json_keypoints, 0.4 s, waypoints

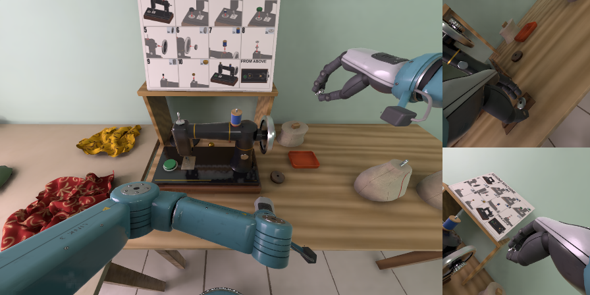R 534 -233 368, 55 18 -81, 77 26 58, 7, tips 15 34 125, 23 57 126, 7 56 126. L 364 -122 25, -1 1 -100, -98 18 1, 36, tips 15 -22 125, 24 -72 126, 7 -73 125. Base. Head 0 46. Camera 183 0 540, 70 0 -72, 0 -100 0
{"right": {"points": [467.7, -255.3, 465.3, 523.4, -236.9, 359.7, 544.5, -229.8, 375.7], "thumb": [15.3, 34.0, 124.7], "index": [23.4, 56.7, 125.7], "middle": [6.6, 56.1, 125.6]}, "left": {"points": [365.1, -122.2, 144.9, 336.8, -116.7, 25.1, 391.6, -126.5, 24.6], "thumb": [15.2, -21.9, 124.8], "index": [23.8, -72.5, 125.6], "middle": [6.6, -72.6, 125.4]}, "base": [0.0, 0.0, 0.000], "head": [0.001, 0.799]}

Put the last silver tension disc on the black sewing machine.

{"right": {"points": [467.8, -255.4, 465.3, 524.3, -236.6, 360.3, 543.8, -230.1, 375.1], "thumb": [14.8, 35.1, 124.9], "index": [23.2, 56.1, 125.5], "middle": [6.6, 55.2, 125.2]}, "left": {"points": [365.0, -122.1, 139.4, 336.8, -116.8, 19.6, 391.8, -126.7, 19.2], "thumb": [15.4, -22.4, 124.8], "middle": [6.6, -72.7, 125.4]}, "base": [0.1, -0.2, 0.000]}
